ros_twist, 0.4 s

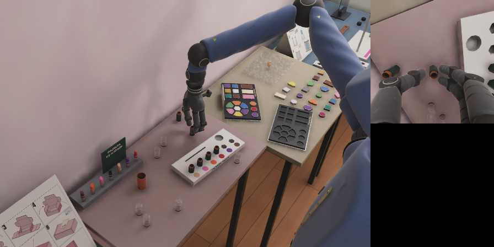R 761 -306 49, -3 3 -100, -90 44 4, 29, tips 0 -26 177, 15 25 178, -15 25 178. Camera 105 819 1211, 39 -64 -66, -83 -56 4

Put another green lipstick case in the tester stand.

twist: {linear: {x: 0.000, y: -0.001, z: -0.012}, angular: {x: 0.00, y: 0.00, z: 0.00}}
gripper: {position: 0.029}
thumb: {thumb_x: 0.000, thumb_y: 0.000, thumb_z: 0.000}
index: {index_x: 0.000, index_y: 0.000, index_z: 0.000}
middle: {middle_x: 0.000, middle_y: 0.000, middle_z: 0.000}
